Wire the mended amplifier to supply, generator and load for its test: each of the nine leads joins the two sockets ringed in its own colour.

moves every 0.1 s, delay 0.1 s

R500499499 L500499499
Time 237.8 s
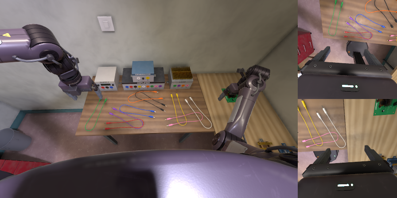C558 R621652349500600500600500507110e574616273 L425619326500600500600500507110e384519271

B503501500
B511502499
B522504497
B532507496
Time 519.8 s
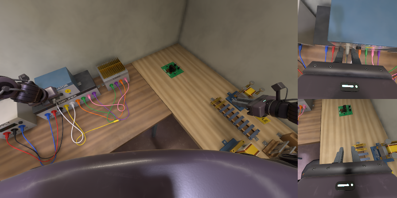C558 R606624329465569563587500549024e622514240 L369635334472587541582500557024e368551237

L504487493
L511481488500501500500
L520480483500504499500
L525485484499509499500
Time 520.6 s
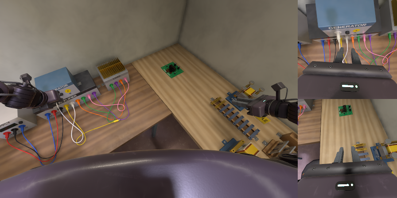C558 R605624329465569563587500549024e622514240 L384628326483589543593500536024e368549229

L522509493498518499500e500501497
L522510492497518499500e500500500
L522511492497517499500e500501503
L522510493497517500500
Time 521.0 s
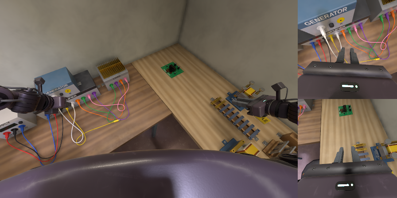C558 R605624329465569563587500549024e622514240 L394632323496590542600500510016e368550227

L522510493497517500500
L522511493498518500500
L521511493498518500500
L521510492497517500500
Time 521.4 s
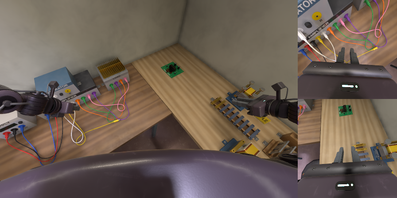C558 R605624329465569563587500549024e622514239 L403637321507592538598500483016e368550230

L521510492497517501500
L521510492498517501500
L521511492498517501500
L520511492497517501500
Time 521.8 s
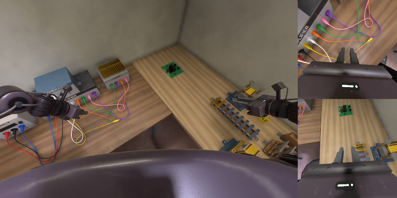C558 R605624329465569563587500549024e622514239 L413642318515594532591500458016e368551234

L520511492497517501500
L520512492498518501500
L519513492499518502500
L517514493499517502500e503502522
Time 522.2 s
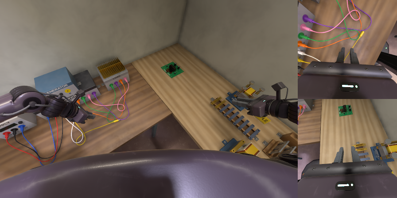C558 R605624329465569563587500549024e622514239 L422647315521595523576500435016e368552241

L516515493498517502500
L513516494498517502500
L511520494498517502500
L507521496499515502500
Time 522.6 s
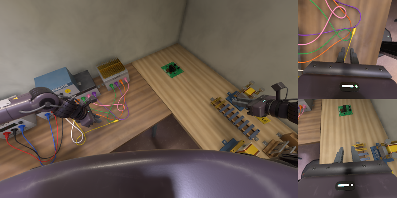C558 R605624329465569563587500549024e622514239 L429655312522596515556500417016e369554251

L504522497500511502500
L501518497500506501500
hold
hold
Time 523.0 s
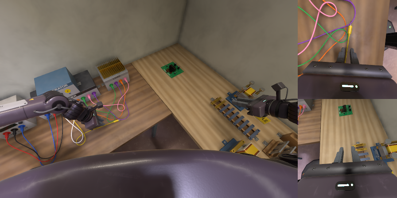C558 R605624329465570563587500549024e622514239 L430663311522597510543500410016e371557257

hold
L501507501500501500500
L502515502500502500500
L502518501500502500500
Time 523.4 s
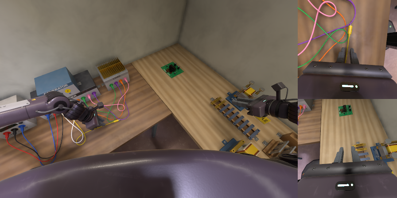C558 R605624329465569563587500549024e622514240 L431665312522597510542500409016e372558259

L501517500500502500500
L501514499
L500509498
L499504499
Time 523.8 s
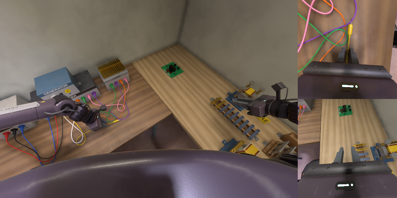C558 R605624329465569563587500549024e622514239 L431672312522597509540499409016e373561262

hold
hold
L500499499501500500484
hold
hold
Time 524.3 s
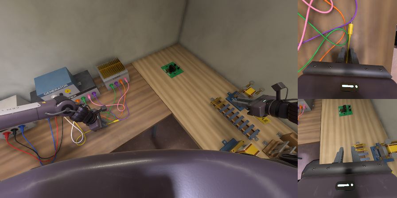C558 R605624329465569563587500549024e622514239 L431673312522597510540500409016e373561262

hold
hold
L501498494500501500500
L502496488
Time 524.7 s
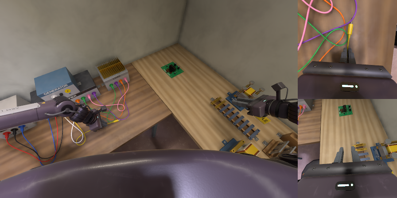C558 R605624329465569563587500549024e622514239 L431673312522597510540500409003e373561262

L502496484500502500500
L503498482
L504499482500502500500
L503500483500502499500
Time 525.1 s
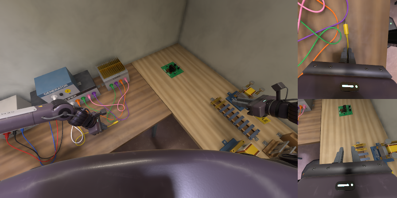C558 R605624329465569563587500549024e622514239 L433672306522597510538500408003e372560259

L503502486500502499500
L502503489500501500519
L501502493
hold
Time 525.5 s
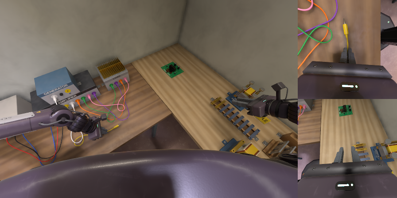C558 R605624329465569563587500549024e622514240 L434672300523597509536500407003e371560256

hold
hold
hold
L500498500500500499504
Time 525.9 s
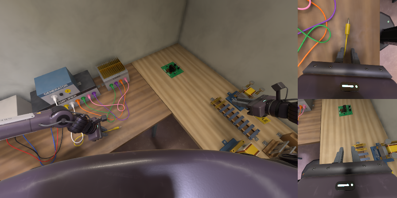C558 R605624329465569563587500549024e622514239 L434673300523597509536500407022e371561256

L505492502501499496500
L511485504503497492500
L517481506505495489500
L521481508506494487500
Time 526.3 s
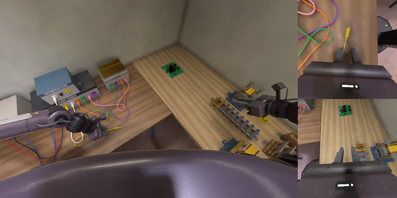C558 R605624329465569563587500549024e622514239 L437669301529595512538500407026e370559253

L521484509505495488500
L518488508504496490500
L511493505503497494500
hold
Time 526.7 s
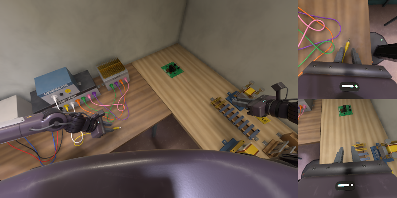C558 R605624329465569563587500549024e622514240 L446663305543588521545500411026e369559249

L500500499
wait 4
L500500499
hold
hold
L501506501500507500500e504501514
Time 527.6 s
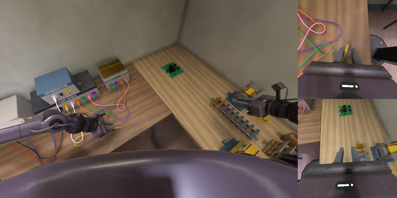C558 R605624329465569563587500549024e622514240 L447662306544587523546500411026e369559249

L503513503500513500500
L503515503500515500500
L502516501500515500500
L501514500500509500500
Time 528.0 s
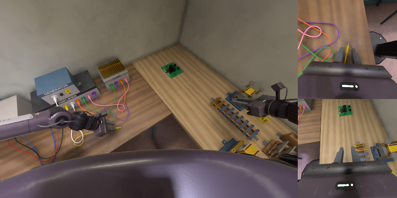C558 R605624329465569563587500549024e622515240 L448667307547587515531500405026e371560256

L500512499500503500500
L499507498
hold
hold
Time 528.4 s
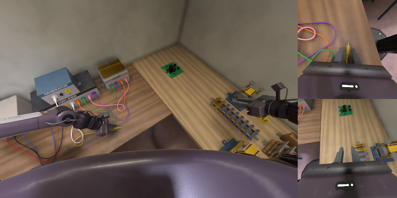C558 R605624329465569563587500549024e622514239 L448672307549587511523500403026e373563260

L500500500500500500474
hold
hold
hold
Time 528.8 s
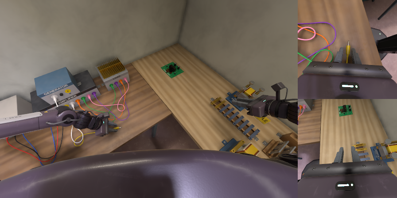C558 R605624329465569563587500549024e622515239 L448673307548587511523500403019e373563260

hold
hold
L499498499
L498490499
L498481499500499500500
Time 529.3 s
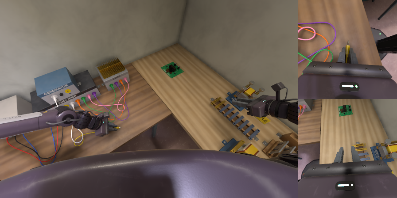C558 R605624329465569563587500549024e622515240 L448672307548587511523500403012e373563260

L497472499500496500500
L496468500500492500500
L494471502500487500500
L493476503500483499500
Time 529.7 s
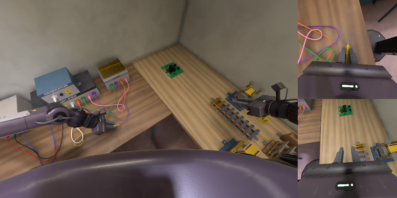C558 R605624329465569563587500549024e622515239 L447661307547587514530500405012e370558253

L490479504501482499500
L488481505501482500500
L487483506500482500500
L485484507500482500500
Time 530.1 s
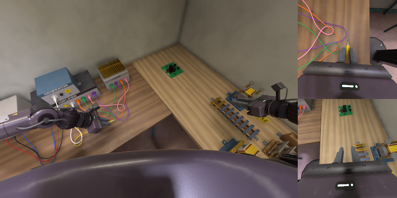C558 R605624329465569563587500549024e622515240 L443652309542586527554500416012e368554243

L483486508500482500500
L481488509500482500500
L480490509500482500500
L479492509500482500500
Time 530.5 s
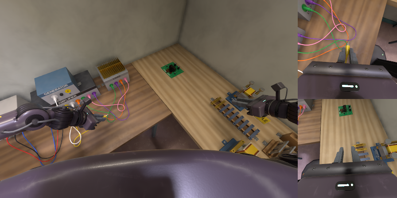C558 R605624329465569563587500549024e622515240 L436645313533587538575500434012e368552236

L479493510500482500500
L478494510500482500500
L478495510500482500500
L478495509500482500500
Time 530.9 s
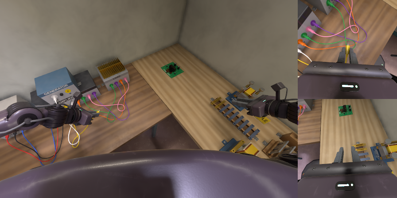C558 R605624329465569563587500549024e622515240 L426642317522587545590500457012e368551232

L478495509500482501500
L478495508500482501500
L479494509500482500500
L478494509500482500500
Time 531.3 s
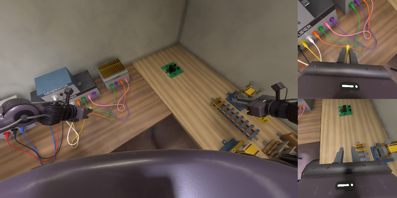C558 R605624329465569563587500549024e622515240 L417640321508587549599500484012e368550232

L478495508500482500500
L478495508500482500500
L479495509500482500500
L479495509500482500500
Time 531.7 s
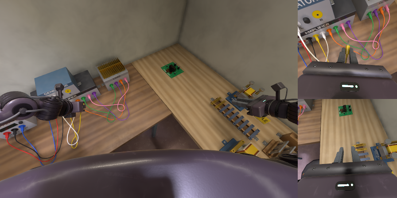C558 R605624329465569563587500549024e622515240 L407638325494587549599500512012e368551234

L479495509500482501500
L478495509500482501500
L479495511500482500500
L480496512500483500500e502500522
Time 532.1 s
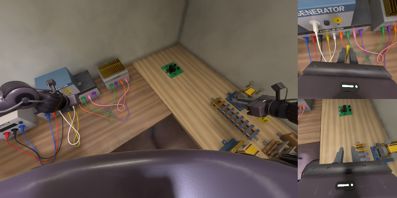C558 R605624329465569563587500549024e622515240 L397636330480587546592500539012e368552240

L483498513500488500500e501499519
L487499513500493500500e502500515
L493499507e502500509
hold
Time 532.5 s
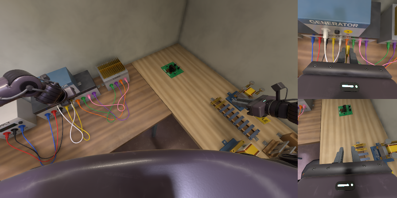C558 R605624329465570563587500549024e622514239 L390635336472587541583500556012e369552248

L499499499
hold
hold
hold
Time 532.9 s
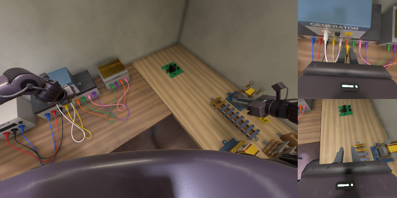C558 R606624329465569563587500549024e622514239 L389635336472587541583500556012e369551248

L497499504500499500500
L494499508501498500500
L494500509
L495500507
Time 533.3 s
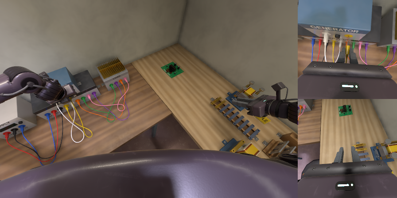C558 R605624329465569563587500549024e622514239 L388635338471587541582500557012e369551249

L496499506
L496499506
L496499505
L495499506
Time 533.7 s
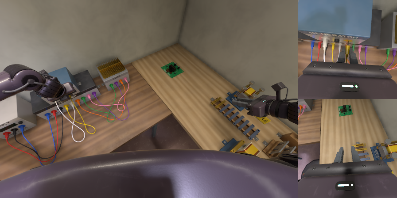C558 R605624329465569563587500549024e622514240 L386635341471587541582500558012e369552251

L497500504
hold
hold
hold
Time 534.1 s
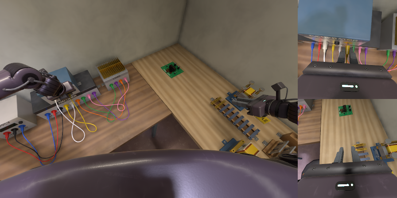C558 R605624329465569563587500549024e622514240 L385635343471587541582500558012e369552252

L497500503
L495499506501500501500
L494499507
L493498509502499501500
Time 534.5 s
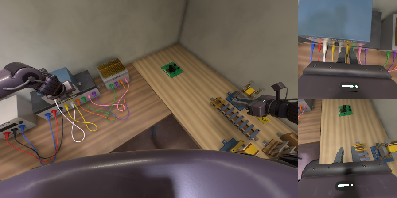C558 R605624330465569563587500549024e621514240 L384635344471587541582501557012e369552253

L492498511503499501500
L491497512
L492497510
hold
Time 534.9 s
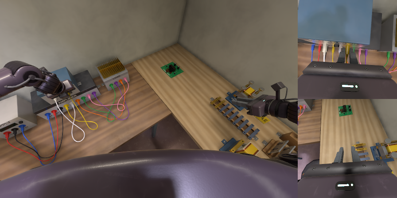C557 R605624330465569563587500549024e621515241 L383635345471587540582501557012e369552255

L495498506
L497500503502499501500
L499500501
L500501499501500500500
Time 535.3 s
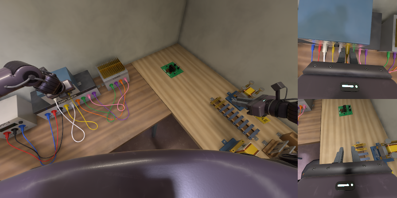C558 R605624330465569563587500549024e621515240 L383635345471587540582501558012e370552254

hold
L500501499
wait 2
L499500500
L499500501501500500500
L497499504
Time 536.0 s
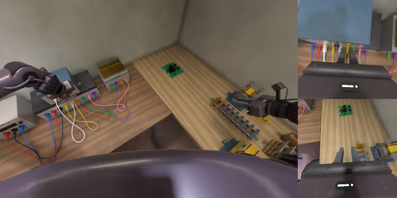C558 R605624329465569563587500549024e622514240 L383635344471586541582500558012e370552253

L494498507502499501500
L493498509503499501500
L491497511
L491497512504499502500
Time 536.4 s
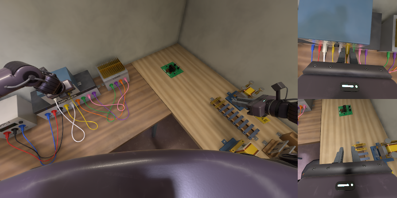C557 R605624330465569563587500549024e621515241 L383635346471587541582500557012e369552255

L491497511504499502500
L494498507503499501500
L497500503502499500500
L499500501
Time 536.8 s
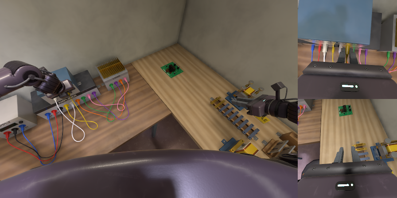C557 R605624330465569563587500549024e621515241 L383635346471587540582501557012e369552255

L500501499501499500500
L500501499
hold
hold
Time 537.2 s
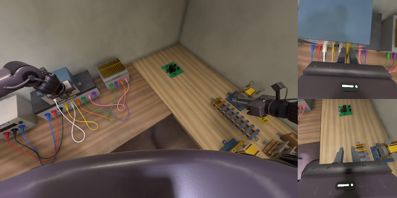C558 R605624329465570563587500549024e622515240 L384635344471587541582500558012e370552253

hold
L500501499500500500512
hold
hold
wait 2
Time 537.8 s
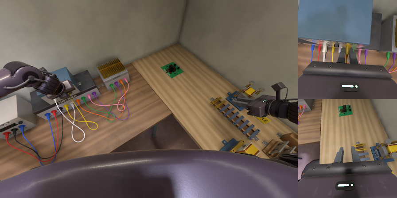C558 R605624329465569563587500549024e622514240 L384635344471586541582500558013e370552253

hold
L500498498
L502491495
L505484490
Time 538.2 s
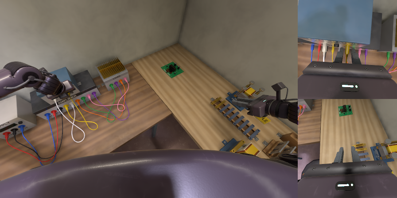C558 R606624329465570563587500549024e622514239 L384634344471587541582500558024e370552253

L507478482
L507476474501502500500
L505479466502504501500
L503485458502506501516
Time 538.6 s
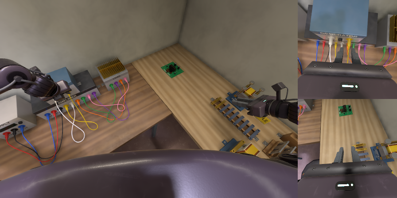C558 R605624329465569563587500549024e622514239 L387625335472586542583500556024e368550246

L501492454502508501500
L499497453503508502500e506500435
L498499455503508502500
L499499458502508501500
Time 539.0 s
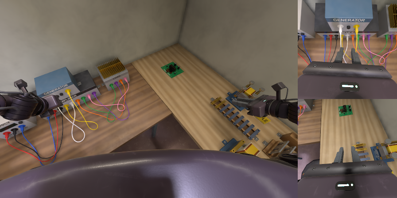C558 R605624329465569563587500549024e622514240 L388622316474583549589500546028e369549221

L499500462502507501500
L499500468502505500500
L499500479501503500500e519499468
L499500489501502500500
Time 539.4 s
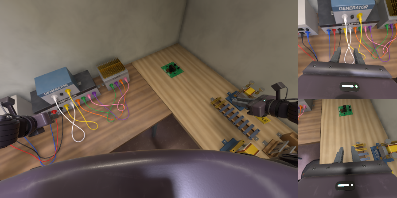C558 R605624330465569563587500549024e622515240 L387622301478582553592500538040e380547195

L497499493501501501500e510506486
L493499490500500502500e516530481
L495499490500500501500e523556482
L503501495500501499500e520560491
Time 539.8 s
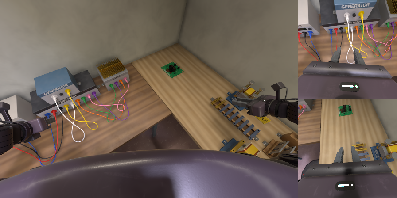C558 R605624330465570563587500549024e622515240 L386621297477581554593501537040e387553186

L505501499e510535500
Le501510501
hold
L500500499
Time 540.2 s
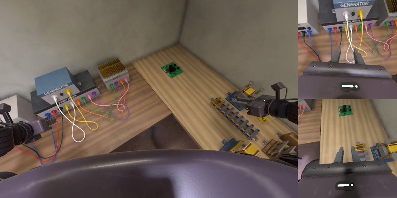C558 R605624330465569563587500549024e622515240 L387622296479581554593500536040e392569185

hold
hold
hold
hold
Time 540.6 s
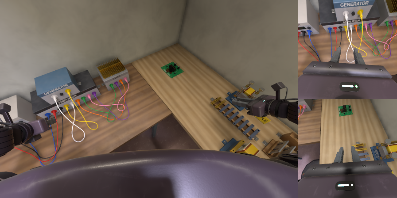C558 R605624330465569563587500549024e622515240 L388622296479581554593501536040e392569185

hold
hold
hold
hold
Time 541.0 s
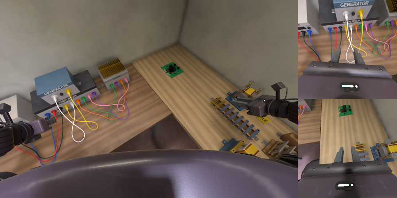C558 R605624330465569563587500549024e622515240 L388622296479581554593501536040e392569185

done
